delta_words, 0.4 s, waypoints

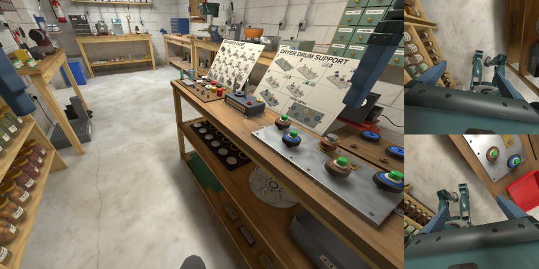R 264 84 204, 0 100 0, 100 0 5, 110. L -284 85 180, -1 100 0, 100 1 5, 110. Base. Head -3 36. Camera 387, 0 58 81, 100 0 0

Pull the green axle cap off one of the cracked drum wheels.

R right 0 L right 0 B544516446
